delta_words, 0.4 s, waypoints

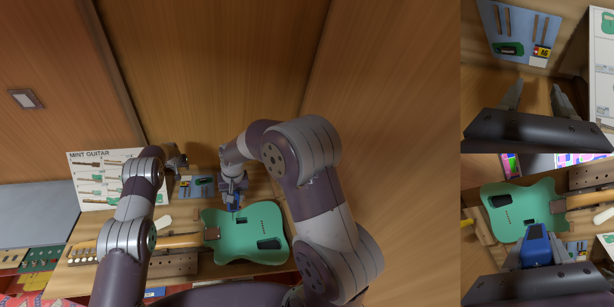R 10 600 392, 2 100 1, -99 2 -10, 46. L -247 737 660, -2 91 42, -100 1 -7, 56. Base. Camera 883, 0 70 72, 100 0 0

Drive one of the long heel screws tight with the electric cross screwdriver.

R left 60 down 8 near 16 tipaway 0 close 10 L left 1 B500500500
